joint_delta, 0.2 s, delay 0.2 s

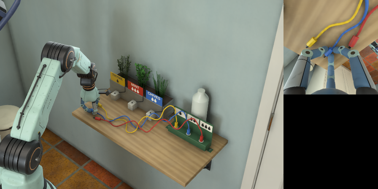R joints -44 47 86 -9 39 -158, 405 411 15, 5 3 -100, -87 -48 -6, 15, tips 0 -17 147, 13 8 145, -12 8 145. Torso joints 292. Base. Camera -115 -1028 1290, 38 69 -62, 87 -49 0

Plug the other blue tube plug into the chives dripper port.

R498483506502511499485t500507497i496496498m503498498 B500500500
